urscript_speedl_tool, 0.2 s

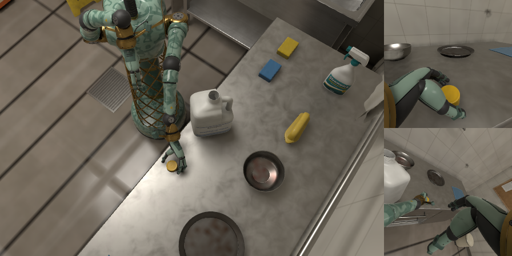R -199 950 579, 0 100 0, 13 0 -99, 81, tips 13 -10 103, 18 89 104, 3 90 105. L -96 1267 333, -40 72 -57, -82 0 57, 68, tips 13 1 105, 17 -80 106, 3 -79 105. Camera 2188, -1 93 37, 100 1 0

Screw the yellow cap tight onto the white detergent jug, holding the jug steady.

speedl(in_tool([-0.002, 0.001, 0.001, 0.00, 0.00, 0.00]), a=5) # right
rq_move(0) # right
set_thumb([0.000, 0.000, 0.000]) # right
set_index([0.000, 0.000, 0.000]) # right
set_middle([0.000, 0.000, 0.000]) # right
speedl(in_tool([-0.027, -0.006, -0.002, 0.00, 0.00, 0.00]), a=5) # left
rq_move(94) # left
set_thumb([0.001, -0.053, 0.000]) # left
set_index([0.000, 0.047, 0.000]) # left
set_middle([0.003, 0.052, 0.000]) # left
